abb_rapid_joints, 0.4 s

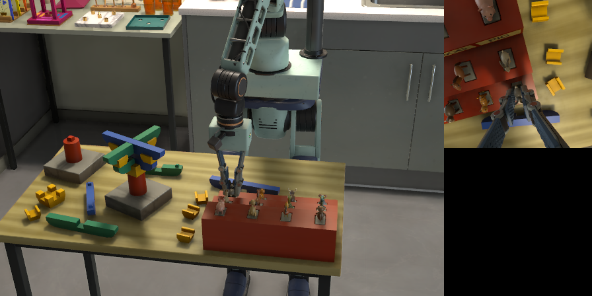R joints -11 42 -18 100 18 42 -16, 541 -26 67, 0 0 -100, -2 -100 0, 15. Torso joints 344. Base. Camera 1847 224 927, -85 -18 -49, -19 98 -3
MoveAbsJ [-10.8,41.5,-18.2,99.6,18.0,41.7,-15.6], vmax, fine, tool0;
g_MoveTo 15.2;
Set_torso [343.7];
Set_base [0.0,0.0,0.0];

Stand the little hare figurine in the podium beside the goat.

MoveAbsJ [-10.4,42.8,-17.7,99.1,18.3,40.8,-15.8], vmax, fine, tool0;
g_MoveTo 0.2;
Set_base [-0.1,0.1,0.0];
